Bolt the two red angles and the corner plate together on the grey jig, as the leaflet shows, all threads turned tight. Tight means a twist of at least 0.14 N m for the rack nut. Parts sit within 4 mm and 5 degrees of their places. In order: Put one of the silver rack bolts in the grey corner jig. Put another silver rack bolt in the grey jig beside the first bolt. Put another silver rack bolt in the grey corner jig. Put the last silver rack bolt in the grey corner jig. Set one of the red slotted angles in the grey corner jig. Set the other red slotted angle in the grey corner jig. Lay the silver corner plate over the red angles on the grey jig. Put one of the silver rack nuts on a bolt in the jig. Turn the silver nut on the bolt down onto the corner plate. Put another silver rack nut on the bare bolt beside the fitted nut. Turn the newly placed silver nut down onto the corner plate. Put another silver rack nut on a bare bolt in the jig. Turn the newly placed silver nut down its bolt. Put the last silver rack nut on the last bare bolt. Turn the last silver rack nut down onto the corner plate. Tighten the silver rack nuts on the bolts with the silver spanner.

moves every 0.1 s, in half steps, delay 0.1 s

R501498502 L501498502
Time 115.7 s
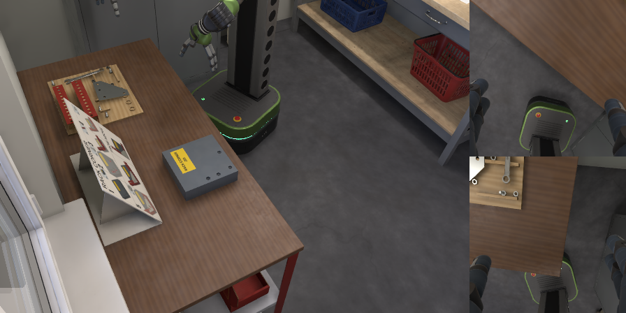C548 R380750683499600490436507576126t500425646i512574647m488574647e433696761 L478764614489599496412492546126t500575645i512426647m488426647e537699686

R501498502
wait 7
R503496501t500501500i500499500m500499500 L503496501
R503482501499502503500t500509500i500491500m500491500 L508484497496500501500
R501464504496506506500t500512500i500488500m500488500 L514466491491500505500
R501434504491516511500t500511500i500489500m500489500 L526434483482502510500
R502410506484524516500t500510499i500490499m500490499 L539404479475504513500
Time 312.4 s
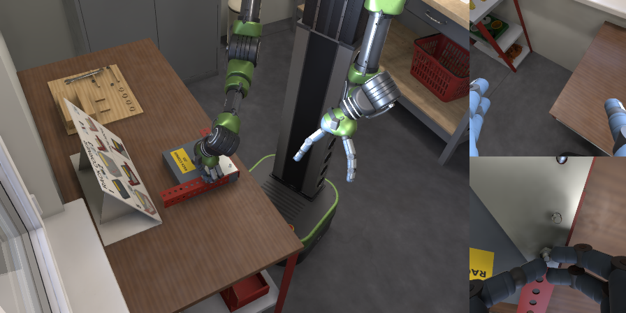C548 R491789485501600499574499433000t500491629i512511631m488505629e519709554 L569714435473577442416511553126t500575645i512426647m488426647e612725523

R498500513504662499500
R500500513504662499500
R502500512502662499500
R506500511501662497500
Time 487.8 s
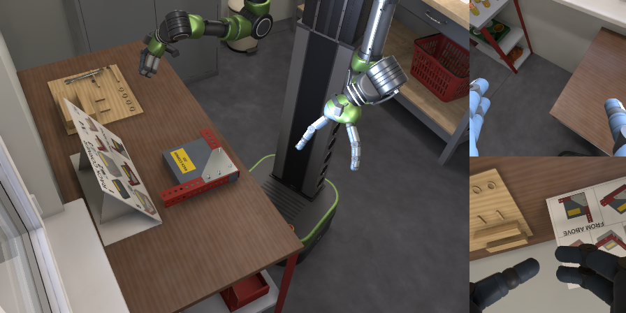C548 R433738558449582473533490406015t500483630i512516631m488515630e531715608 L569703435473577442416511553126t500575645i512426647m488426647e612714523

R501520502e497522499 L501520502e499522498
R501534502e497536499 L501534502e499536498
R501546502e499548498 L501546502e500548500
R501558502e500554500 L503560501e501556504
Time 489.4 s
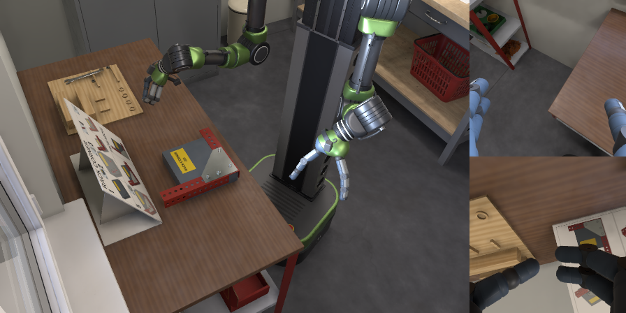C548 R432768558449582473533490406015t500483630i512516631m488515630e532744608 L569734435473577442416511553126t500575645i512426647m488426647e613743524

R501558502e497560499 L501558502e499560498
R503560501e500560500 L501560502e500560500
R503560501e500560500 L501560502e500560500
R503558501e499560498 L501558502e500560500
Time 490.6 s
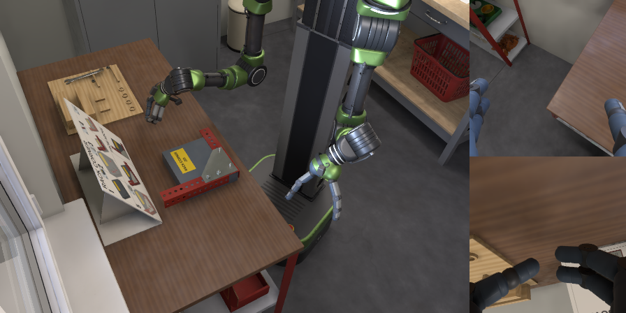C548 R432792558449582473533490406015t500483630i512516631m488515630e531770608 L569758435473577442416511553126t500575645i512426647m488426647e612769523

hold
R492492509502500499500
R480484521503500497500
R454478547504502492500
R430478569505504490500
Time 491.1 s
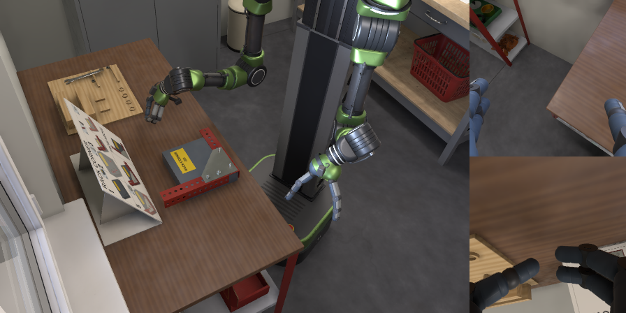C548 R432792559449582474533491406015t500483630i512516631m488515630e530770608 L569758435473577442416511553126t500575645i512426647m488426647e612769523

R410484591509506489500
R399488601511506490500
R394492607514508491500
R393496609516510492500
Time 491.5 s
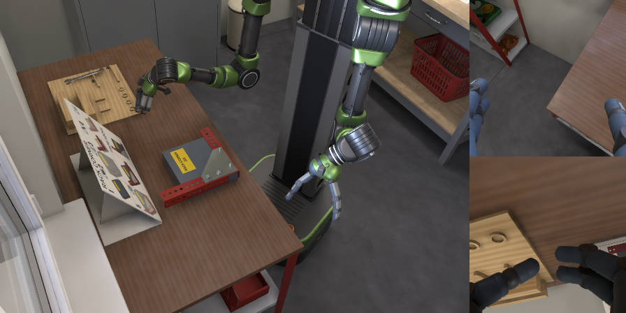C548 R422789568453585477531492405015t500483630i512516631m488515630e523770603 L569758435473577442416511553126t500575645i512426647m488426647e612769523

R393496611517510494500
R393498609516510492500
R393496609513510489500
R391496610513510481500
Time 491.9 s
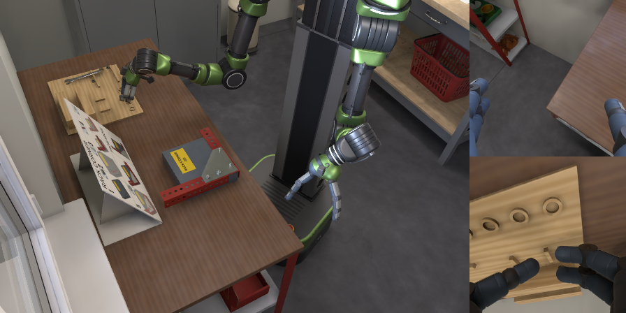C548 R403789586456589487526499404015t500483630i512516631m488515630e510768601 L569758435473577442416511553126t500575645i512426647m488426647e612769523

R391496610510508473500
R390496608509506463500
R392498607508506455500
R393500605508506453500
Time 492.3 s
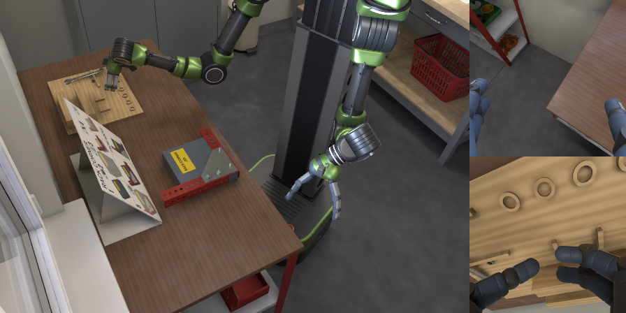C548 R387789602467594494522501403015t500483630i512516631m488515630e491762601 L569758435473577442416511553126t500575645i512426647m488426647e612769523

R399506601508506455500
R407514594506504460500
R428524576505504469500
R452530554504502480500
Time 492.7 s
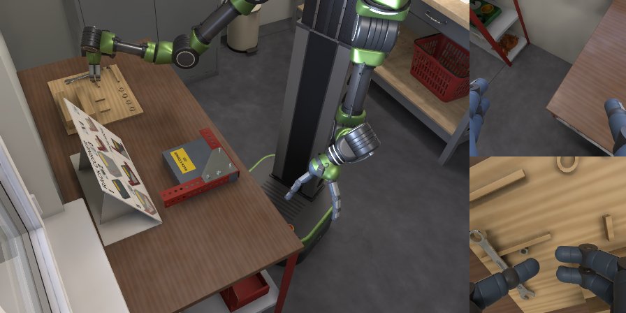C548 R371790618491600498520500402015t500483630i512516631m488515630e465745605 L569758435473577442416511553126t500575645i512426647m488426647e612769523

R476526529
R492516513
hold
hold
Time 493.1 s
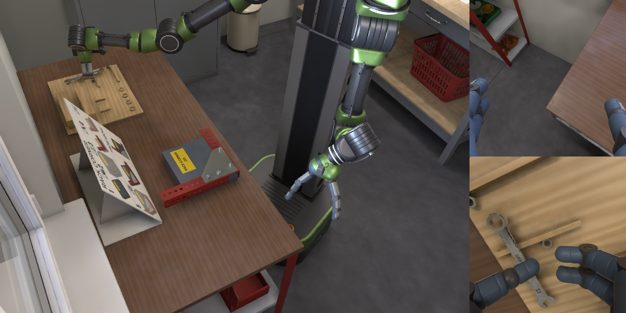C548 R364794624500600500519500402015t500483630i512516631m488515630e454732607 L569758435473577442416511553126t500575645i512426647m488426647e612769523

hold
hold
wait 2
R506498498
hold
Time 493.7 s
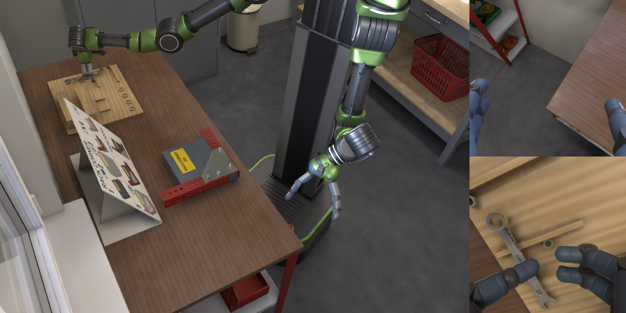C548 R364795625500600500519500402015t500483630i512516631m488515630e454732607 L569758435473577442416511553126t500575645i512426647m488426647e612769523

hold
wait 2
Rt500493500i500507500m500507500
Rt500485500i500515500m500515500
Rt500478510i500522510m500523510
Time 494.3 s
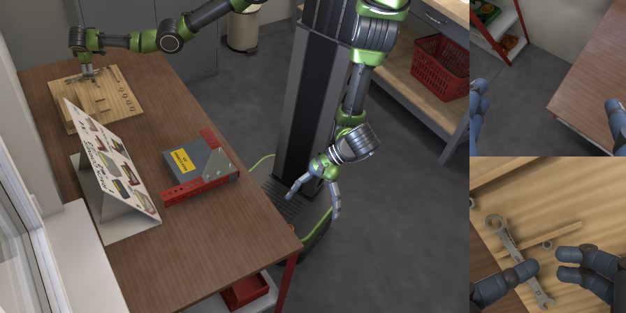C548 R365795624500600500519500402015t500483630i512516631m488516630e455733607 L569758435473577442416511553126t500575645i512426647m488426647e612769523

Rt500478515i500524516m500525516
Rt500477513i500525513m500525513
Rt500475507i500527507m500527507
Rt500471502i500527502m500527502
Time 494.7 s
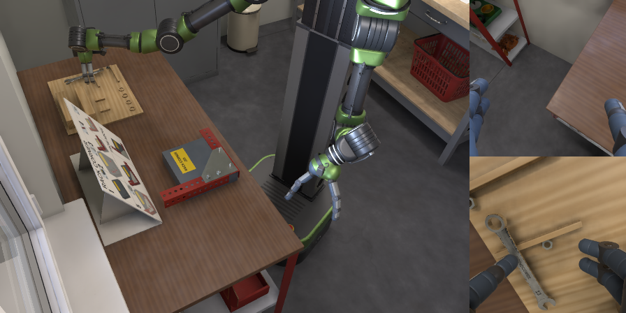C548 R365795624500600500519500402073t500455643i512546645m488546645e455733607 L569758435473577442416511553126t500575645i512426647m488426647e612769523

R502496499t500481501i500517501m500516501
Ri500511499m500510499
R504494499t500495499
R505484496497494499500
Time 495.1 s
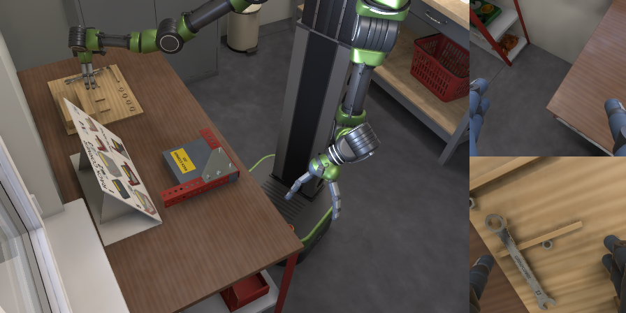C548 R364795624500600500519500402126t500428646i512572647m488571647e454733607 L569758435473577442416511553126t500575645i512426647m488426647e612769523

R510474492495488497500
R519470481492476494500t500499500m500501500
R530476469489466493500
R539484460485460492500
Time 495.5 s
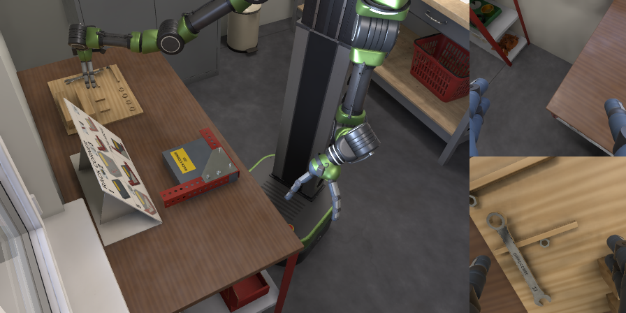C548 R365792623501600498524498403126t500425645i512574647m488573646e456734607 L569758435473577442416511553126t500575645i512426647m488426647e612769523

R542490455482456491500
R543494452480454492500
R543498452480456492500
R539502458484464495500
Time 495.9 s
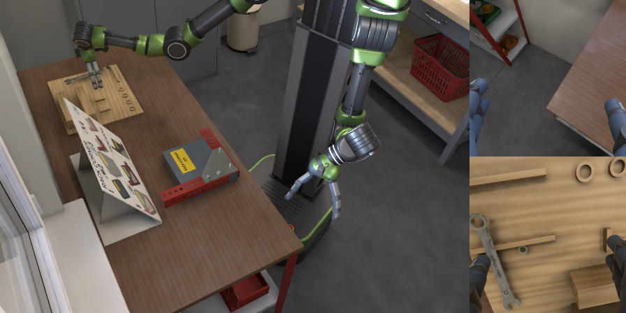C548 R371790617507599491544489411126t500425645i512574647m488574646e461741607 L569758435473577442416511553126t500575645i512426647m488426647e612769523

R533502466488472496500
R522502478
hold
hold
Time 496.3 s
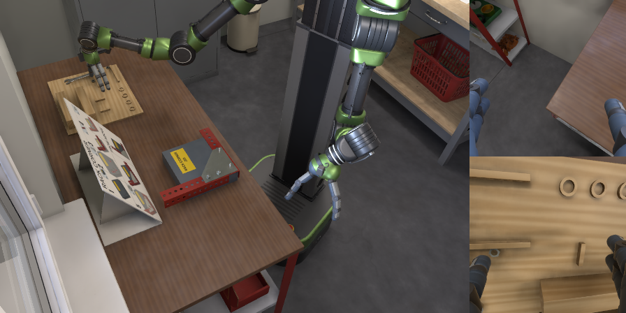C548 R376791611511598485558482421126t500425645i512574647m488574646e466745606 L569758435473577442416511553126t500575645i512426647m488426647e612769523

R504498499498500501500
hold
hold
R504506501
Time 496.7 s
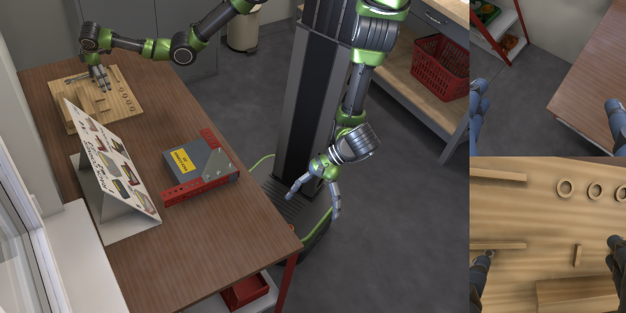C548 R377791610512598485559481421126t500425645i512574647m488574646e466745606 L569758435473577442416511553126t500575645i512426647m488426647e612769523

R504514501
R504518501
R503518501
R503512501
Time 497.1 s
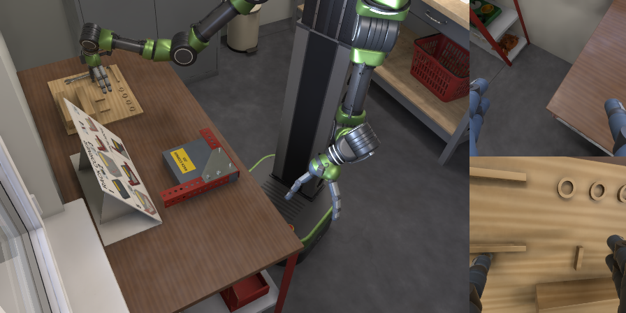C548 R377793610512598484559481421126t500425645i512574647m488574646e466746606 L569758435473577442416511553126t500575645i512426647m488426647e612769523

R503508501
R503504501
R503504501
hold
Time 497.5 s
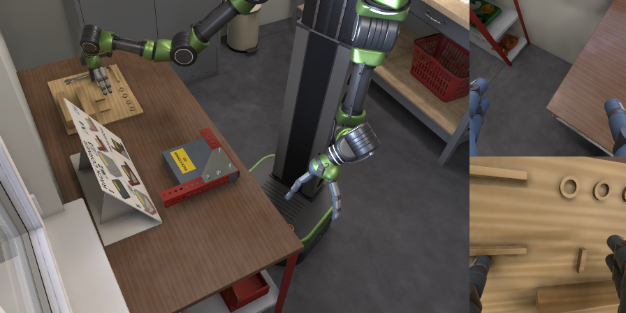C548 R377795610512598484559481421126t500425645i512574647m488574646e467746606 L569758435473577442416511553126t500575645i512426647m488426647e612769523

hold
hold
R499498496
R494498494
R491498490
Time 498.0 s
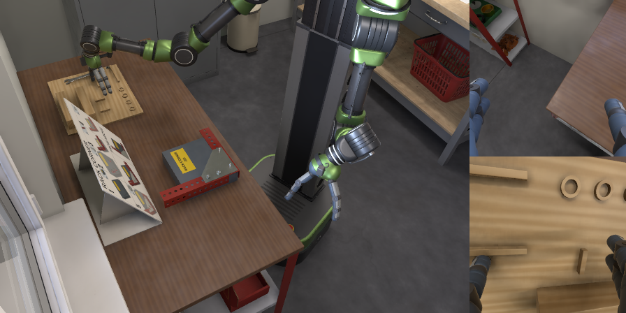C548 R377795610511598485559481421126t500425645i512574647m488574646e467746606 L569758435473577442416511553126t500575645i512426647m488426647e612769523

R488498489
R487498487
R487498487
R487498487t500501501
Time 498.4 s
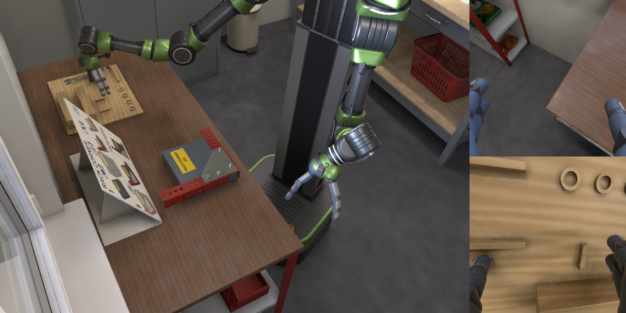C548 R375795609512598485559481421126t500425645i512574647m488574646e465744606 L569758435473577442416511553126t500575645i512426647m488426647e612769523

R487498487
R487498487
R488498489
R488500489
